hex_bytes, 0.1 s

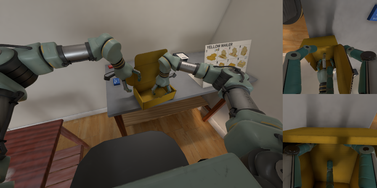R 135 485 483, 0 100 7, -8 7 -99, 77, tips 0 -46 147, 41 23 146, -40 23 147. L -59 360 425, 27 93 24, -76 6 65, 77, tips 0 47 146, 40 -23 146, -41 -23 147. Base. Camera 504, 0 73 68, 100 0 0

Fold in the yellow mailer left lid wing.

7FB8017FF8008008008FE80080080080080080080080080081377280D7D87D87B2751800800800800800800800800800800800800
